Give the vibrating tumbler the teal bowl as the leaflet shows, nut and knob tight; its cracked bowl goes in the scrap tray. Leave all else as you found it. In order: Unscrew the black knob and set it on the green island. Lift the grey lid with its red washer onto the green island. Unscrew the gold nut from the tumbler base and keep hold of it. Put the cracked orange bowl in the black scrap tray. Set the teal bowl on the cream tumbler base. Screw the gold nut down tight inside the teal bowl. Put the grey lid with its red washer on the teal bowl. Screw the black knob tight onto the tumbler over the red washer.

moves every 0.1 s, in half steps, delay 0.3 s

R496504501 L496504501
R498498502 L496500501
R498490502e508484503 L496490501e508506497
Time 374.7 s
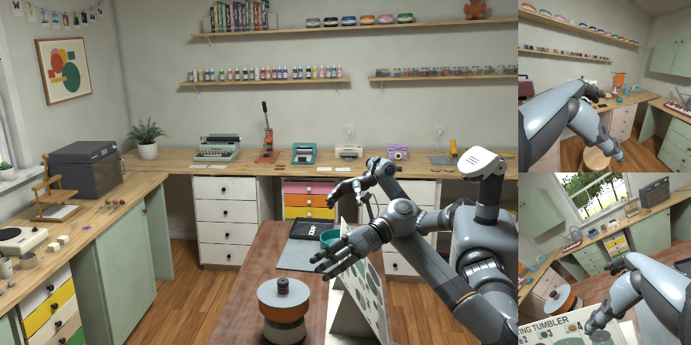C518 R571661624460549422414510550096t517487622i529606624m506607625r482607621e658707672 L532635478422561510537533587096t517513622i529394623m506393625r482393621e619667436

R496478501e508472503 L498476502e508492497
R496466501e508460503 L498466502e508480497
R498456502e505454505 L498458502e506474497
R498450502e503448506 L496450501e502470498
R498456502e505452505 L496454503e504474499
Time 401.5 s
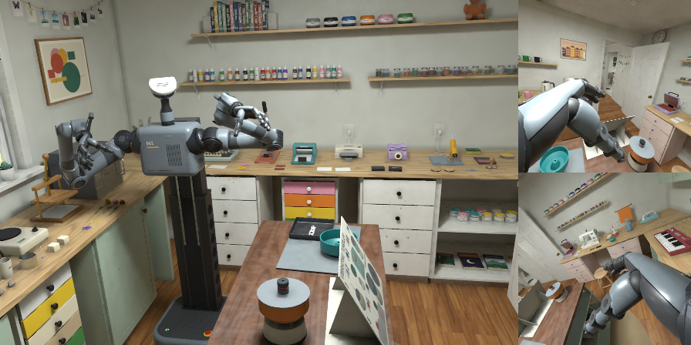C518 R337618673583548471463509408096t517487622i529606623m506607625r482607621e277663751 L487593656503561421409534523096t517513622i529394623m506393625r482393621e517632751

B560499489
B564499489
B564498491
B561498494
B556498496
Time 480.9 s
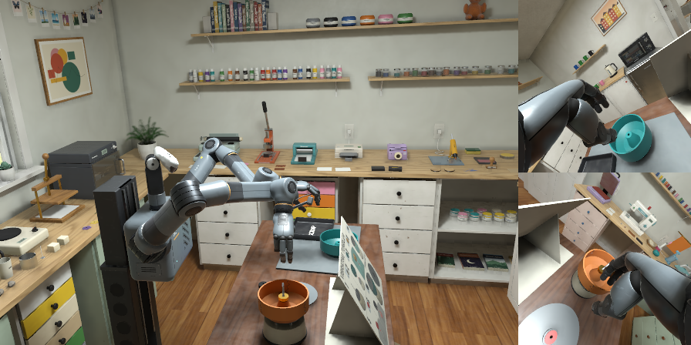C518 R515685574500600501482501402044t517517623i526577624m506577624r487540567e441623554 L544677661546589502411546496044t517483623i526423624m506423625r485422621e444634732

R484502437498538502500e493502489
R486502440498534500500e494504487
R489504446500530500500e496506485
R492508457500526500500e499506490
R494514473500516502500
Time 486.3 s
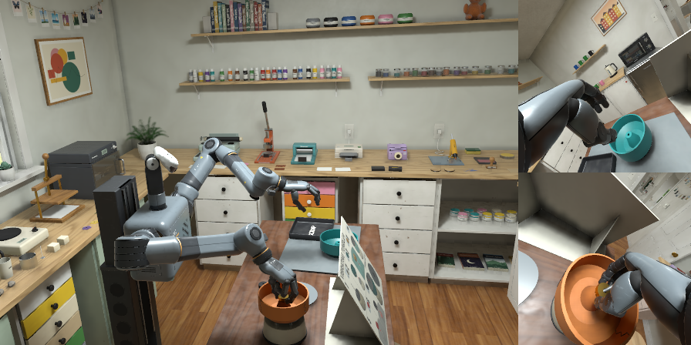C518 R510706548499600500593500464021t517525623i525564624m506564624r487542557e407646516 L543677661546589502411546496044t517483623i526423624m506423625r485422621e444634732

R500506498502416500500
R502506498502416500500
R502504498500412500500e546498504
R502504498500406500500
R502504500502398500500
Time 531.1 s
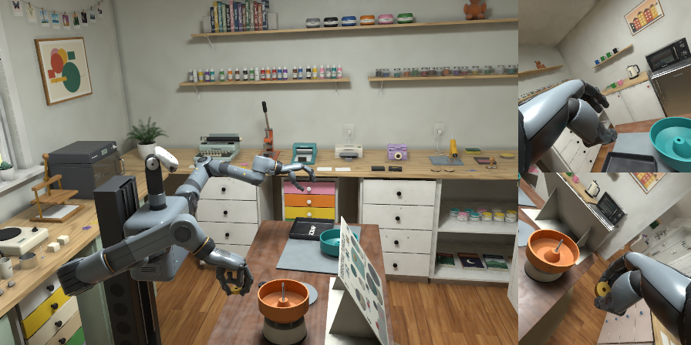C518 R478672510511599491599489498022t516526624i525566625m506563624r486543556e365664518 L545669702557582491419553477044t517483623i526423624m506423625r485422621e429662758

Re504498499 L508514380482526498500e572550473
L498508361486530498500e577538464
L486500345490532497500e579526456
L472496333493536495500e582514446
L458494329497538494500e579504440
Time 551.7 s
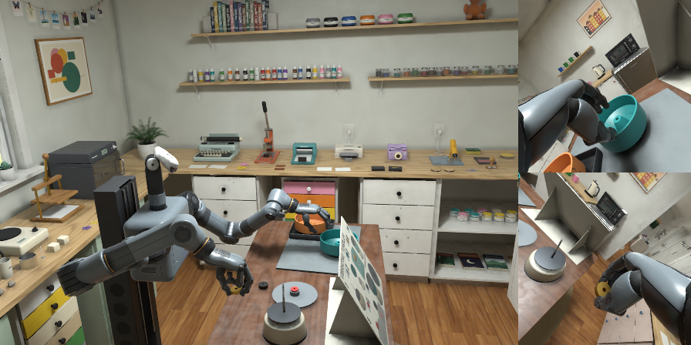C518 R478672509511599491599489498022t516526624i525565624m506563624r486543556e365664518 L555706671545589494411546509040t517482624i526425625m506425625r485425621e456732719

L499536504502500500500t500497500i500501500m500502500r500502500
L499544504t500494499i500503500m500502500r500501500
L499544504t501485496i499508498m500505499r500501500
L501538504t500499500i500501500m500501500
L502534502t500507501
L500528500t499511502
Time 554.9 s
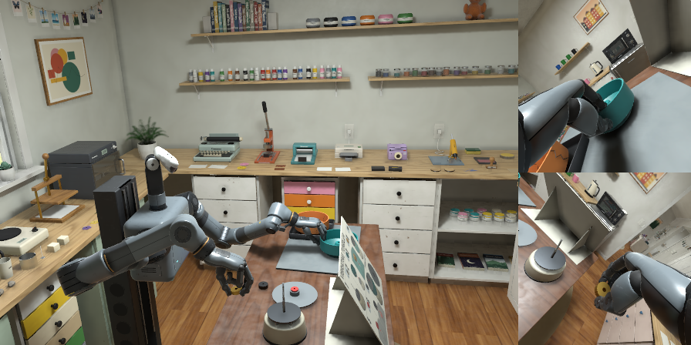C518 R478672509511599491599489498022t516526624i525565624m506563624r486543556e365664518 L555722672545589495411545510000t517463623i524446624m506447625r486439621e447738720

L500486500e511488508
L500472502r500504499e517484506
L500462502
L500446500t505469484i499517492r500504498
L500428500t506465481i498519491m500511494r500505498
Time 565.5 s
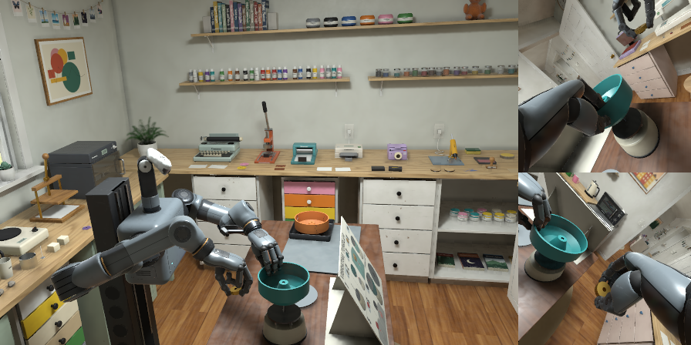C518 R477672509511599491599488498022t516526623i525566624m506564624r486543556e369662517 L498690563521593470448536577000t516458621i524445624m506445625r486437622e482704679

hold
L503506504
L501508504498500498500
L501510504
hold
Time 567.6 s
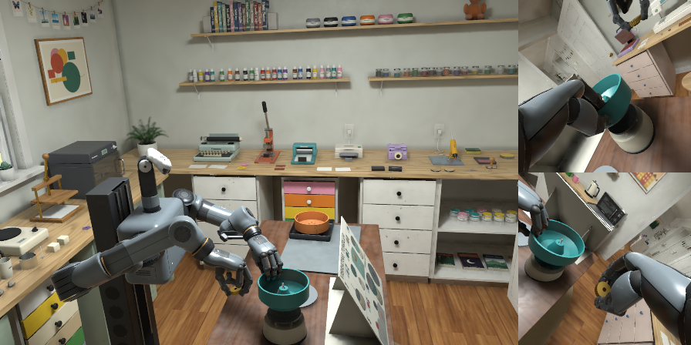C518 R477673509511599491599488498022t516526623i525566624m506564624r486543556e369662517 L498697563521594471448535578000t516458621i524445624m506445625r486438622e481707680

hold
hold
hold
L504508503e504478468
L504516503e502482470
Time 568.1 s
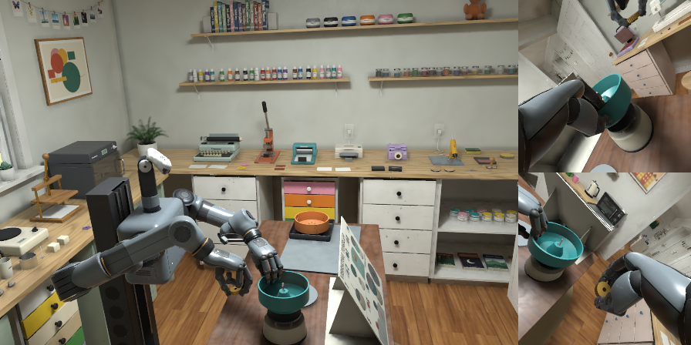C518 R477673509511599491599488498022t516526623i525566624m506564624r486543556e369662517 L498699563521594471448535578000t516458621i524445624m506445625r486438622e481708680

L503520504
L503522504
L504524503
L506524503
L506524503
L503520504
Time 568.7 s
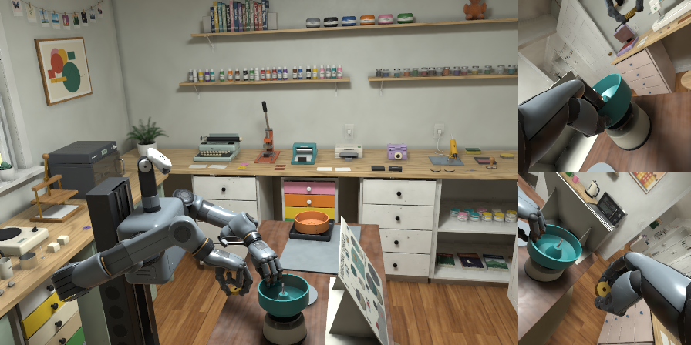C518 R477673509511599491599488498022t516526623i525566624m506564624r486543556e368662517 L498702563521594471448535578000t516458621i524445624m506445625r486438622e480709682

L503514504
L506510503
L506508503500498500500
hold
hold
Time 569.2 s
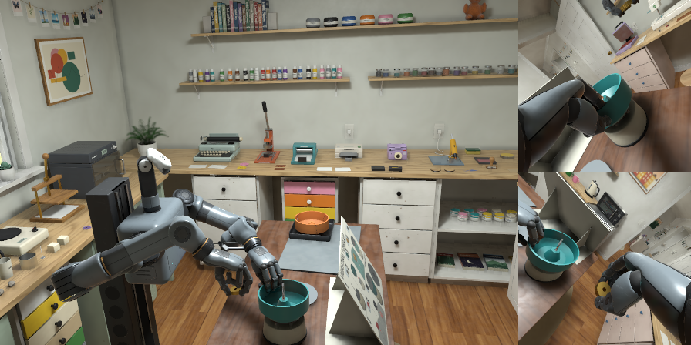C518 R477673509511599491599488498022t516526623i525566624m506564624r486543556e368662517 L498706563521593471448536578000t516458621i524445624m506445625r486438622e479711683

Rt503523493i499486496m500491497 L506510503502500502500t503480491i499512495m500508497r500504498
Rt503524492 Lt500499500i500501500m500501500r500501500
Rt503525492i499485495m500490496 Lt500501500i500499500m500499500r500499500
Lt500501500i500499500m500499500r500498500
Lt500502499i500499499m500498499r500498500
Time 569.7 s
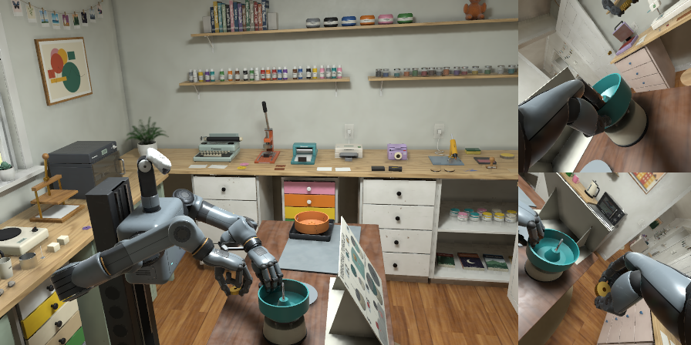C518 R477672509511599491599488498021t516526623i525566624m506563624r486543556e368662517 L498707563521594472448535578000t516458622i524445625m506445626r486438622e479711683

Li500498499m500498499r500498500
Lt500510501i501492500m500491499r499493499
Lt500517502i501485500m500487499r499489499
Lt500520502i502483501m500484500r499488499
Li501488500m500488500r499490500
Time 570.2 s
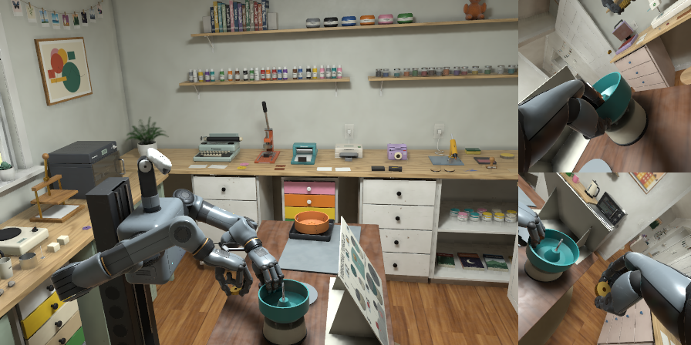C518 R477673509511599491599488498021t516526623i525566624m506563624r486543556e369662517 L498707563521594472448535578003t516461621i525442624m506441625r486434622e479711683

Lr500496500
Lt500503500r500501500
hold
hold
R506502503500498502500 L504496503
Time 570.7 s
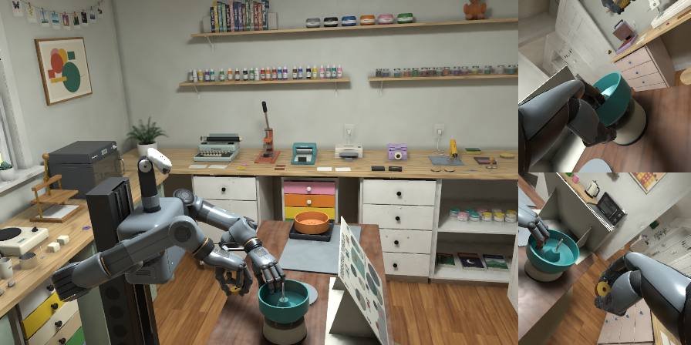C518 R477673509511599491599488498021t516526623i525566624m506563624r486543556e369662517 L498707563521594472448535578043t516482623i526423625m506423625r485421621e479711683

R509502507500494502500 L504486503
R514502514500488502500 L504468503
R521504521500480502500 L504450503
R529504528499472504500 L505436505
R534506533499468504500 L508434513500496500500
R536506535499464504500 L520444535498488500500
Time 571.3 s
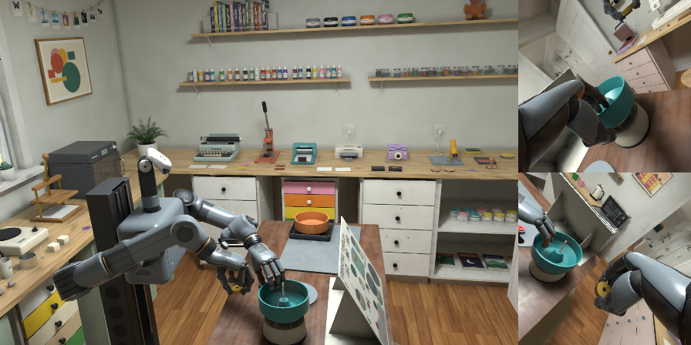C518 R478673511511599492599489505021t516526623i525566624m506563624r486543556e370661516 L498702563521594472448535578044t516483623i526423625m506423625r485423621e480709682

R536506535499462504500t503522493i499486496m500491497 L535462567498480500500
R537504537499462504500t504525492i499485495m500490496 L548478593498472498500
R537504537501464504500 L551488602498470498500
R535506537501464504500 L551492600498470498500e506486527
R536506535499464504500 L551492600498470498500
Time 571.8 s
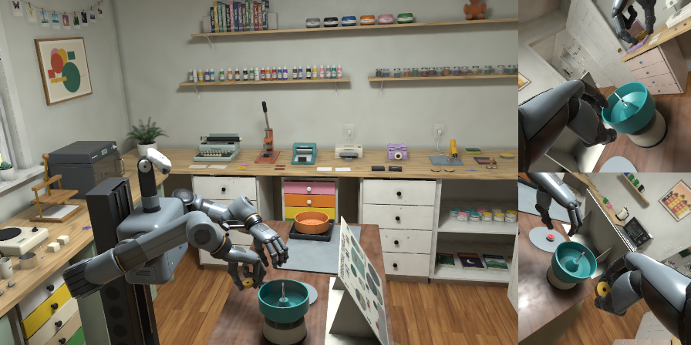C518 R486674520509599495593493536021t516526623i525566624m506563624r486543556e379658514 L502687573525593474440536572044t516483623i526423625m506423625r485423621e483704683

R536506535499464504500 L551492600498468498500
R536506535499462504500 L551494600500468498500
R534506533501462504500 L551492598500468498500
R534506533501464504500 L550492597498468498500
R532506533499464504500 L546492595498470498500
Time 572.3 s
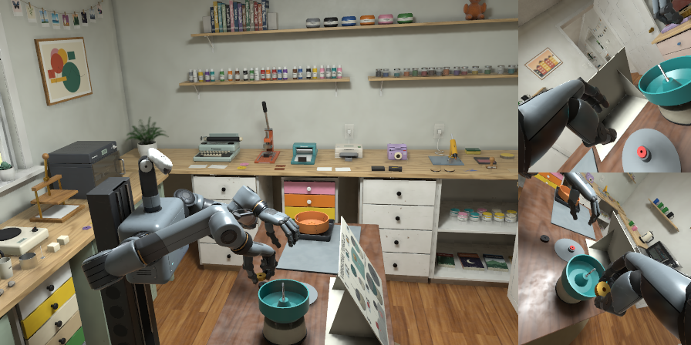C518 R495675530506600498576497565021t517526623i525566624m506563624r486543556e392652513 L515684600534592480424540551044t516483623i526423625m506423625r485423621e481706699

R528506530499464504500 L544490593500470498500e501480526
R525506528502464502500 L542488590500470498500e500476528
R521506523502464502500 L537486588501468496500
R518506519502466502500e560484518 L535484585501468496500
R521506521500468502500 L540486590501470496500
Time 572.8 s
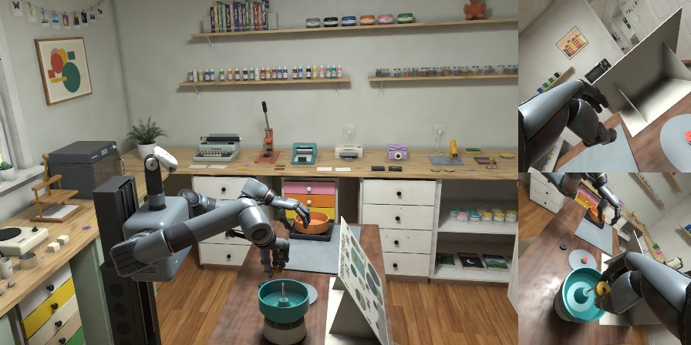C518 R505677541502600499549500587021t517526623i525566624m506563624r486543556e406648515 L530682628540591489413542526044t516483623i526423625m506423625r485423621e478706711

R523512525500474502500 L546492593498472498500
R521522525497482504500 L543498584498474498500
R512524514 L534498565500480498500
R502522502500498500500 L519498539500488498500
R496518497 L508496519500492498500
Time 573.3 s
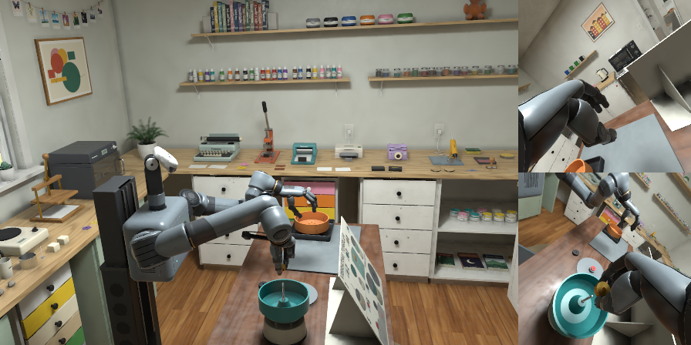C518 R510679546500600500523500597021t517526623i525566624m506563624r486543556e419646519 L540678652544590499410544501044t516483623i526423625m506423625r485423621e475704720

R498512498 L505498511
L505502509500498500500
hold
hold
hold
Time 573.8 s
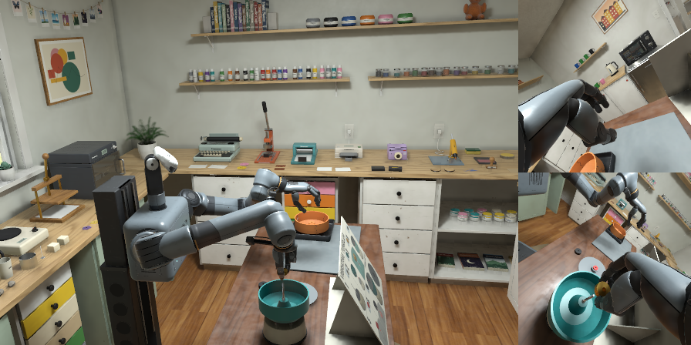C518 R510683547500600500520500598021t517526623i525566624m506563624r486543556e422647519 L544677660545589503411545493044t516483623i526423625m506423625r485423621e474704723

Rt502525492
R500502502
hold
L498504500
hold
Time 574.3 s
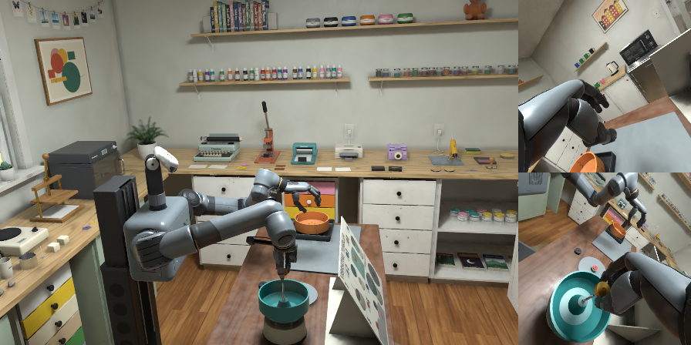C518 R510683547500600500520500598021t516526623i525566624m506563624r486543556e422647519 L544677661545589503411545493044t516483623i526423625m506423625r485423621e474704723

hold
hold
hold
R502512500
R502522500
R500528498 L500502500
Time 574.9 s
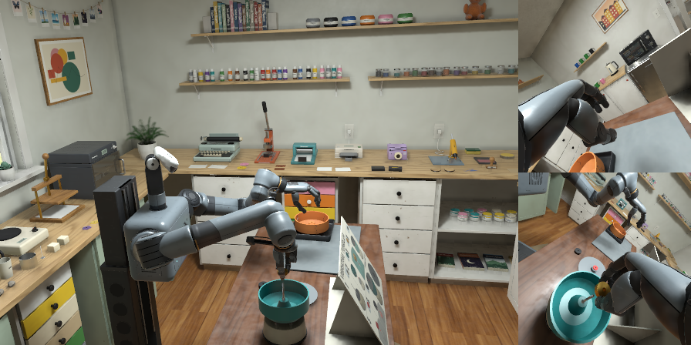C518 R510683547500600500520500598021t516527623i525565624m506563624r486543556e421647519 L544677661545589503411545493044t516483623i526423625m506423625r485423621e474704723

R500528498t504522494i499486496m500492497
R502524498t503517496i499488497m500494498
R502520500
R500518502
R500516502t503518495
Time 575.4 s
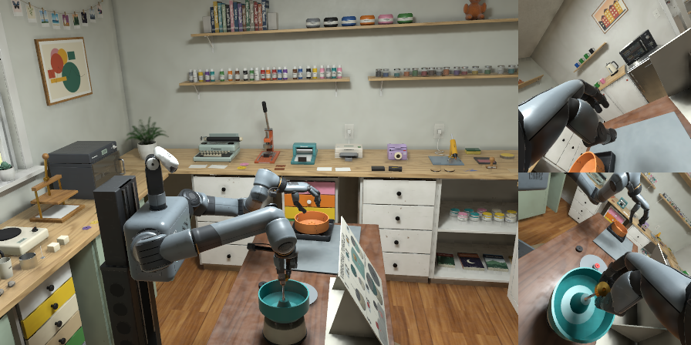C518 R511689547500600500520500598021t516526623i525566624m506563624r486543556e421648518 L544677661545589503411545493044t516483623i526423625m506423625r485423621e474704723

R500512500
R500508500
R500506500
hold
hold
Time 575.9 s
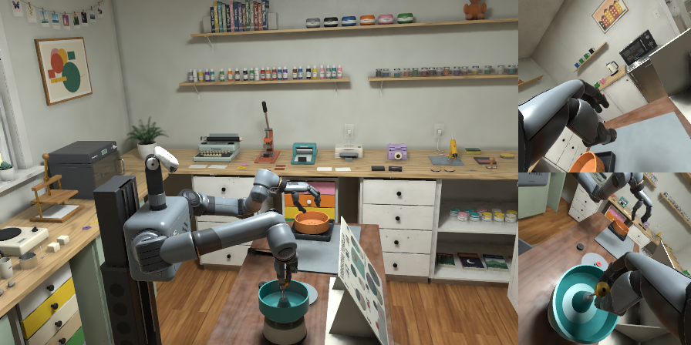C518 R511693547500600500520500598021t517526624i525566625m506563624r486543556e421649518 L544677661545589503411545493044t516483623i526423625m506423625r485423621e474704723

hold
R502510500
R502520500
R500530500e504498501
R500534500
R502532500
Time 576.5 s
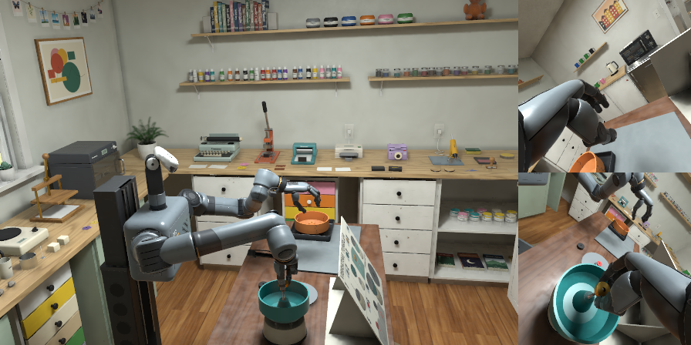C518 R511694547500600500520500598021t517526624i525566625m506563624r486543556e421650518 L544677661545589503411545493044t516483623i526423625m506423625r485423621e474704723

R502530500
R500524500
R500522500t501518495
R502520500
R502516500
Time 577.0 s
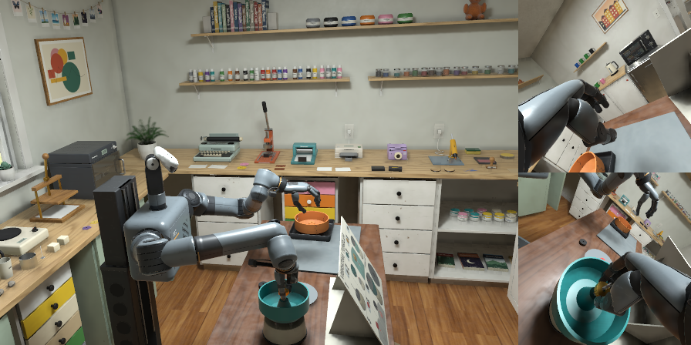C518 R511702547500600500520500598021t517526624i525566625m506563624r486543556e421651517 L544677661545589503411545493044t516483623i526423625m506423625r485423621e474704723

R500514500t502519495
R500514500t503521494i499486496m500492497
R502512498t503524493i499485495m500491496
Rt503521494i499486495m500493497
Rt504523493i499485495m500492497
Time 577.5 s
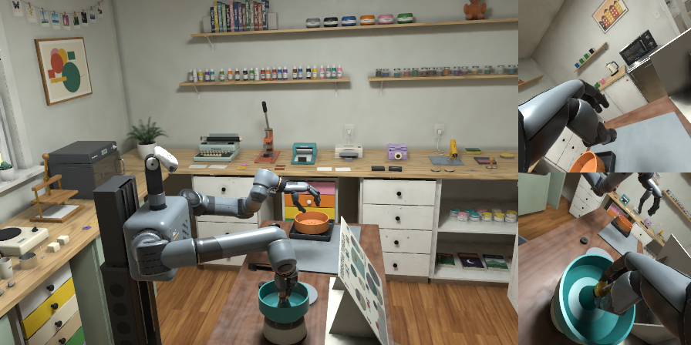C518 R510705547500600500520500598021t516527623i525566625m506563624r486543556e421652517 L543677661545589503411545493044t516483623i526423625m506423625r485423621e474704723

R502508498t504524492i499484494m500491496
R502508498500504502500i499484495
R502508498500526502500
R502508498500554500500
R500508498498580500500
R501510496498594502500e425494488
R501510496500598502500e432496493
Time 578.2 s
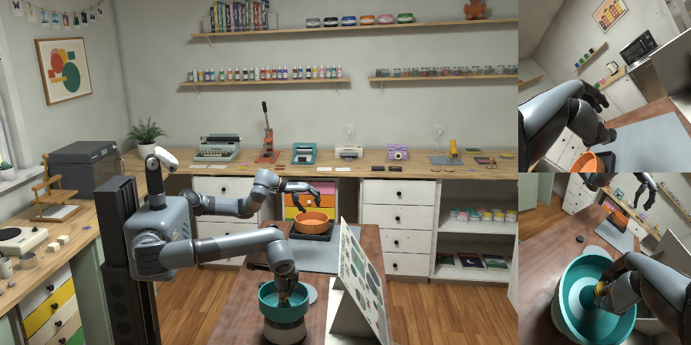C518 R511705547499600500533500594020t516527623i525566624m506562624r486543556e420652516 L544677661545589503411545493044t516483623i526423625m506423625r485423621e474704723

R501510496500594500500
R502510498500592498500
R502510498500590498500
R502508498500592500500t503525492m500493498
R502508498500600500500
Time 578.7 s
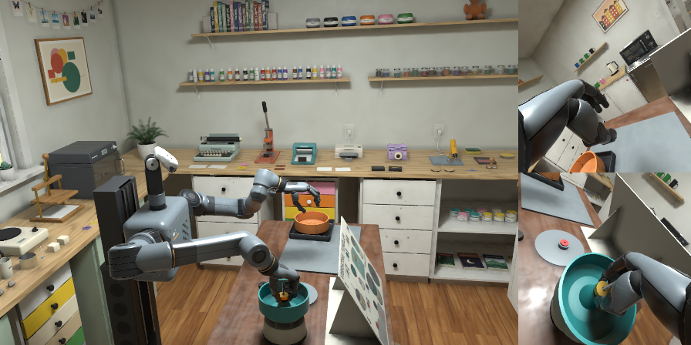C518 R510705547499600499592501539020t516527623i525566624m506562623r486543556e403651513 L543677661545589503411545493044t516483623i526423625m506423625r485423621e474704723

R502508498500606500500
R503506496498608500500e564474517
R503504496498608500500
R502502498498610500500
R502500498498610500500
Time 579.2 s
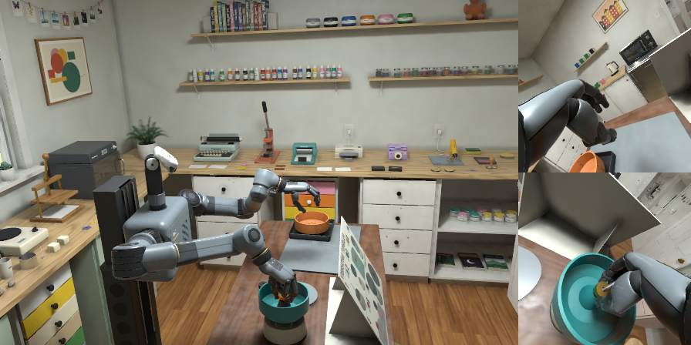C518 R510705547499600501588501453020t515526623i525565624m506561624r486543556e405651514 L543677661545589503411545493044t516483623i526423625m506423625r485423621e474704723

R504500497498608502500t506526492e590470550
R502498498500608502500
R502498500500608500500e574464564
R504496501498604502500e562448579
R504494501498590502500e548448579
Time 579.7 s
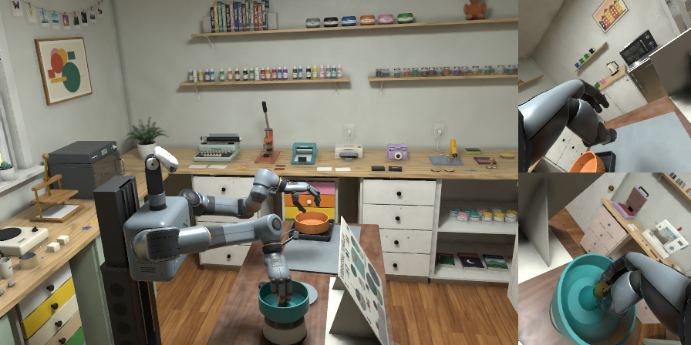C518 R510705547500600501509501400020t514525623i525564624m506561624r486543556e427644523 L544677661545589503411545493044t516483623i526423625m506423625r485423621e474704723

R504492499498570500500t508527491e533460567
R504492499498540498500e515476538
hold
hold
hold
